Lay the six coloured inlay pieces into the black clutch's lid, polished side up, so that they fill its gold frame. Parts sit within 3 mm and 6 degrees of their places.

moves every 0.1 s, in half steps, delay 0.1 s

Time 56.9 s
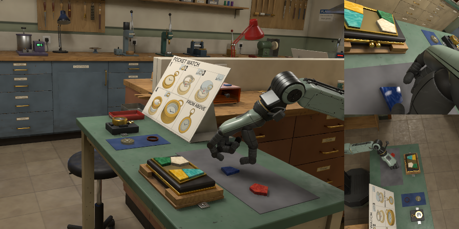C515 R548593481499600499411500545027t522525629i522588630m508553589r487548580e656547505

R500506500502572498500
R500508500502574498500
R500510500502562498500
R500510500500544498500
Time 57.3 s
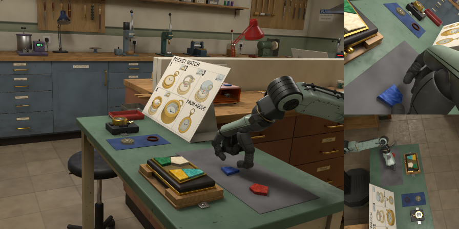C515 R548594481499600500445500583027t522525629i522588630m508553589r487548580e645545498

R500508502500524498500
hold
R502500500502502500500
hold
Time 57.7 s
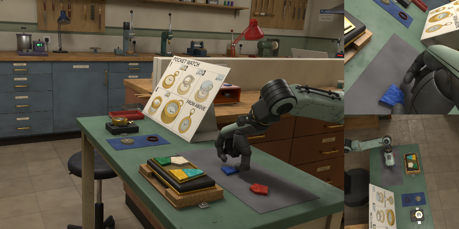C515 R548595482499600500454500589027t522525629i522588630m508553589r487548580e643544497

hold
R500508500500500498500
R502514502
R502516502498500498500
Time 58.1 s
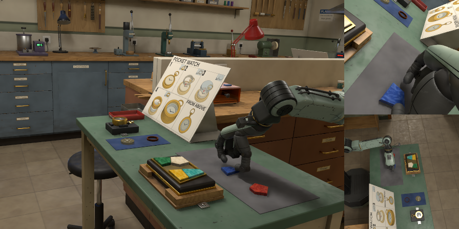C515 R549596482500600500455500589027t522525629i522588630m508553589r487548580e642544496

R500514502
R500508500500500500500
hold
R500500500
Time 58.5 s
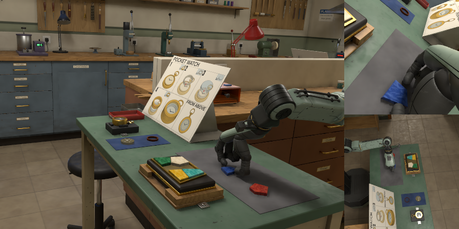C515 R549599482501600500455501589027t522525629i522588630m508553589r487548580e642544497

Rt500502500i500498500
Rt500505500i500495500
hold
Rt500504500i500495500
Ri500495500
